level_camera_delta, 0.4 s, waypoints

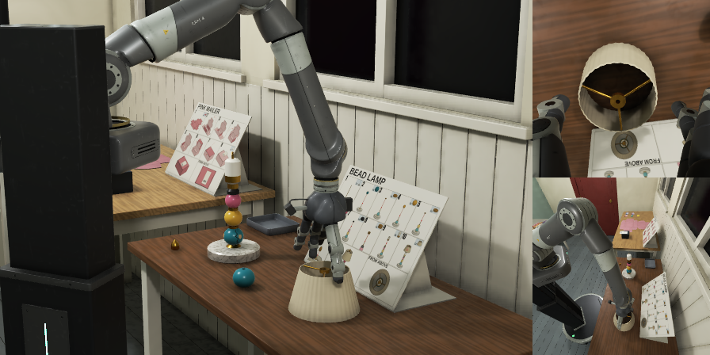R 138 631 1838, 0 100 0, -28 0 96, 151, tips 0 -88 176, 30 116 164, 0 86 178, -30 124 158. Base. Camera 749, 0 23 97, 100 0 0

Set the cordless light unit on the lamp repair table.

R468434532499501500470t500514499i500508492m500482499r500502499 B500500500
